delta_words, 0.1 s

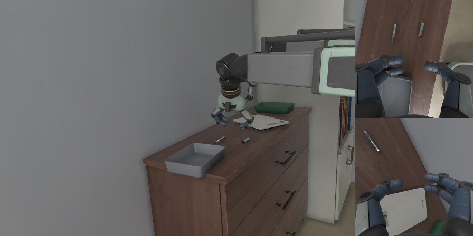R 237 198 1156, -55 79 28, -30 -50 81, 39, tips 0 -29 131, 12 27 129, -12 27 129. L 173 252 902, 11 87 48, 86 16 -49, 39, tips 0 29 131, 12 -27 129, -12 -27 129. Camera 348, -2 22 97, 100 9 0

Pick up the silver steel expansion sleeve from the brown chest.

R left 34 down 10 away 10 tipaway 3 ccw 4 tipright 2 open 6t500497499i500504501m500504501 L right 33 down 22 away 51 tipnear 8 cw 2 tipleft 5 open 7t500503499i500496501m500496501
